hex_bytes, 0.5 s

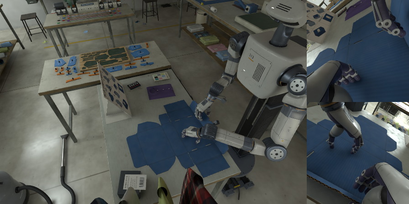R 313 965 789, 13 98 -17, -94 7 -34, 26, tips 15 26 125, 21 67 126, 4 67 125, -12 68 122, -28 69 109. L 215 1002 653, -1 100 0, 68 1 -74, 64, tips 15 -8 124, 21 -85 125, 4 -89 125, -12 -91 122, -28 -92 108. Base. Camera 1799, -3 71 70, 100 4 0

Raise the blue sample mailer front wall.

7FB816804800800800BF680D80F7F4800800800800800800800800800800800800800800800800800800495800800800800800800800800800800800800800800800800800800
